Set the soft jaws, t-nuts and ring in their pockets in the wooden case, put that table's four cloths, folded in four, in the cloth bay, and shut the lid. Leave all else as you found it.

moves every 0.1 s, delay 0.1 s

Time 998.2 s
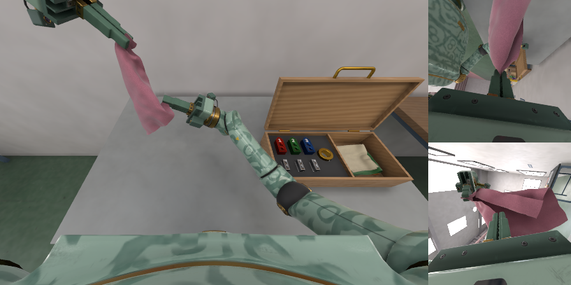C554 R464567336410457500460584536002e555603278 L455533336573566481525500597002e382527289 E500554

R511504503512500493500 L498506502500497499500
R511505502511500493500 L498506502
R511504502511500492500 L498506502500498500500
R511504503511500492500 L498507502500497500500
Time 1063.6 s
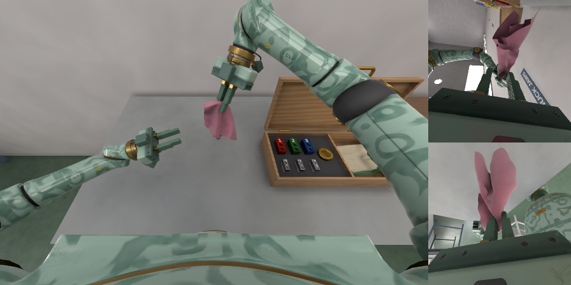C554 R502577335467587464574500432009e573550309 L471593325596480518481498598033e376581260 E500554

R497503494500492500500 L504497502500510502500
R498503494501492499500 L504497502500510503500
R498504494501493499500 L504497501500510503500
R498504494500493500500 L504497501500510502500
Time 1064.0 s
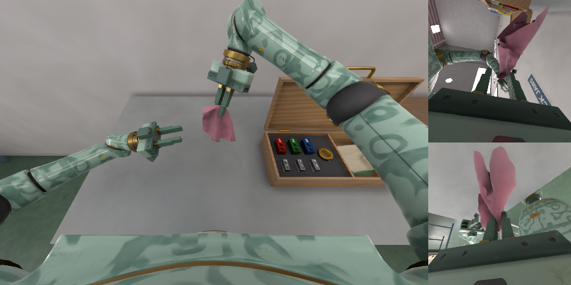C554 R501578333471588461580500440010e571551309 L472592325598483506494498600035e378580265 E500554

R498504494500492500500 L504497502500510502500
R498503494500492500500 L504498502500510503503
R497503494501493499500 L504497502500509503500
R497503494501493499500 L504497501500510503500
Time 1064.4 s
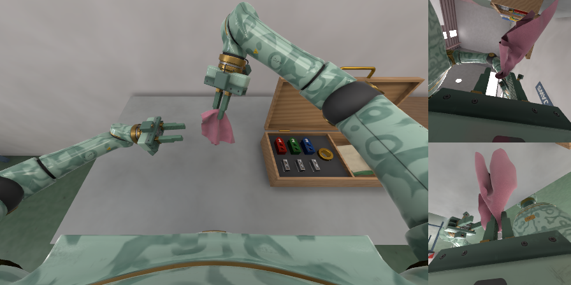C554 R500580330475588459586500449010e569551309 L474591326599486491508498600038e381579272 E500554

R498503494500492500500 L504497501500510502500
R498504494500492500500 L503498502500510502500
R498504494500493500500 L503498502500509503500
R498503495500494500500e498496501 L503497501500508503500
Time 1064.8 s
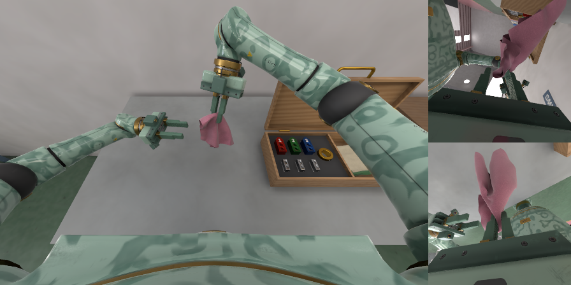C554 R499582328480588457591500459010e566551309 L475590327597489477523499597038e385577279 E500554

R499502496500496500500e500493501 L502497501500506502500e506494512
R499501497501497500500e500494501 L502498500500504501500
L501499500500502500500
R500499499500499500500 L500500499500501500500
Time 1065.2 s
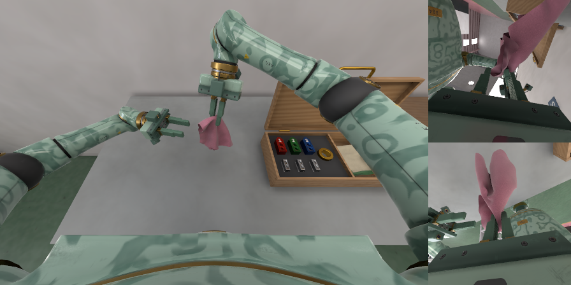C554 R499583327483588456593500464010e566549310 L476589327595492470530500595038e388575284 E500554

hold
hold
hold
hold
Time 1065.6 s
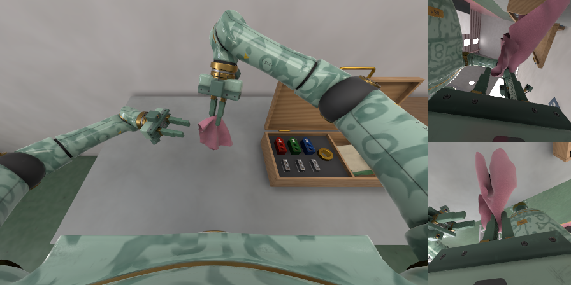C554 R499583327483588456594500465010e566549310 L476589328595492469531500595038e388575284 E500554

hold
L502499498500497501503
L504499497500493503504
L505498496500490504500
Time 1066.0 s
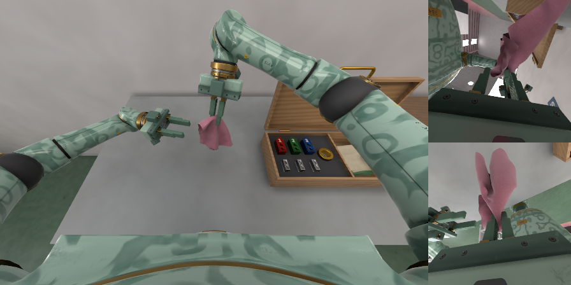C554 R499583327483588456594500465010e566549310 L477589327596493474526500596042e386575282 E500554

L505498497501489504500
L505499497501489504500
L506499497501488504500
L507499497501489504503
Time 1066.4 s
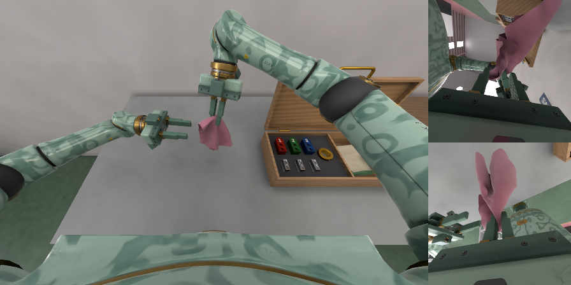C554 R499583327483588456594500465010e566549310 L479589326599499487513500599042e382574278 E500554

L508499497500490504500
L510500497500494503500
L512500498500497501500
L515500500
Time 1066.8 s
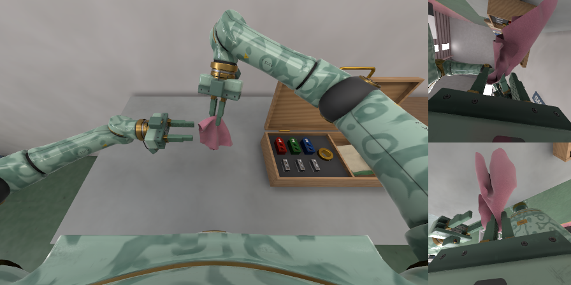C554 R499583327483588456594500465010e566549310 L482589325600504499501500600045e379573274 E500554

L516500500500499501500
L515500499
L514500499500499501500
L513500499
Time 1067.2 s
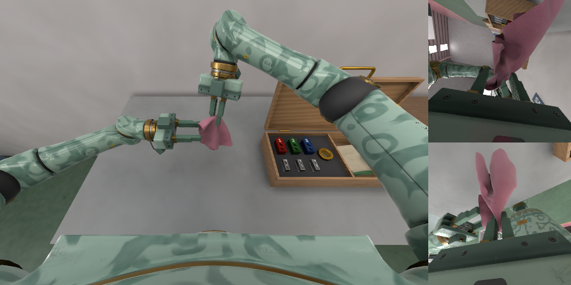C554 R499583327483588456594500465010e566549310 L489589325600505501499500600045e382575277 E500554

L511500500500499500500
L507500500
hold
L500499499
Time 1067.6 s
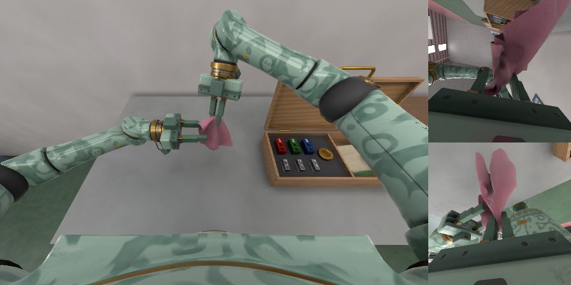C554 R499583327483588456594500465010e566549310 L493589325600505502498500600045e383576278 E500554

hold
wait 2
L500500499500500500491
hold
hold
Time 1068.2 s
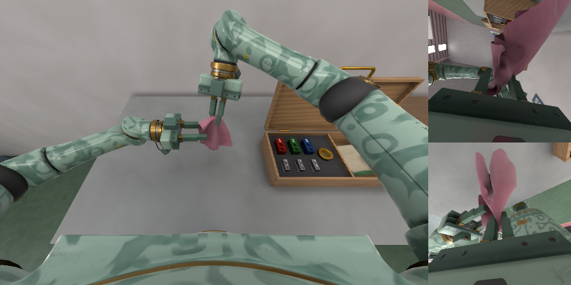C554 R499583327483588456594500465010e566549310 L492589325600505502498500600036e383576278 E500554

hold
L500499500500500500492
hold
hold
hold
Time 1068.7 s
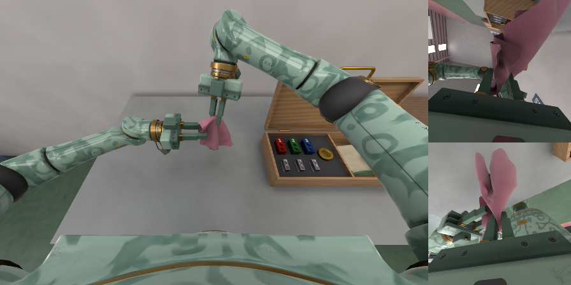C554 R499583327483588456594500465010e566549310 L492589325600505502498500600028e383576278 E500554

L501500499500500500490
L501500499500500500490
hold
hold
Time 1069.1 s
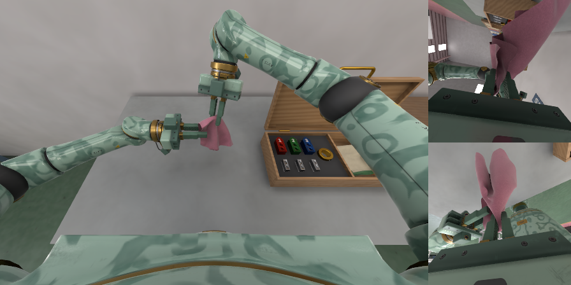C554 R499583327483588456594500465010e566549310 L493589325600505502498500600018e383576278 E500554

L500499499500500500493
hold
hold
L500500500
L500500500501500500494
